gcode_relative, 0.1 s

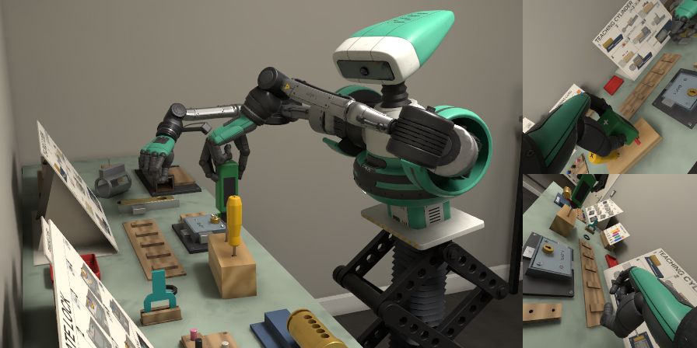R 585 -315 107, 23 20 -95, 51 81 29, 8, tips 17 31 106, 18 63 107, 7 43 74, -10 41 66, -21 39 59. L 519 63 221, 2 -1 -100, -94 34 -2, 35, tips 26 -20 124, 23 -73 126, 6 -67 124, -10 -43 56, -22 -42 51. Base. Camera 923 1314 577, -35 -90 -26, -93 37 -1

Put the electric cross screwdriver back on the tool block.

T1 G91 G1 X0.0 Y0.0 Z0.0 A0.0 B0.0 C0.0 S7.8
T2 G91 G1 X0.3 Y0.1 Z-3.8 A0.0 B0.0 C0.0 S20.0
M100 (base) 0.7 0.1 0.0
